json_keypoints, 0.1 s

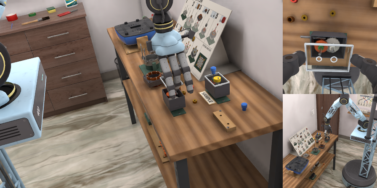R 585 136 125, 0 -2 -100, 1 -100 2, 80, tips 0 -55 176, 30 95 176, 0 48 178, -30 95 177. Camera 345 -730 615, 12 85 -51, 96 -24 -16
{"arm": {"points": [584.4, 138.3, 244.6, 584.4, 185.4, 123.5, 585.5, 85.8, 125.8], "thumb": [0.0, -55.0, 175.6], "index": [30.3, 94.9, 175.7], "middle": [0.0, 47.9, 177.9], "ring": [-30.3, 94.6, 176.6]}}

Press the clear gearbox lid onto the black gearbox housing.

{"arm": {"points": [584.5, 138.2, 244.3, 584.4, 177.8, 123.4, 585.5, 93.3, 125.2], "thumb": [0.0, -43.6, 175.0], "index": [30.3, 94.7, 175.8], "middle": [0.0, 32.1, 175.6], "ring": [-30.3, 94.6, 176.7]}}
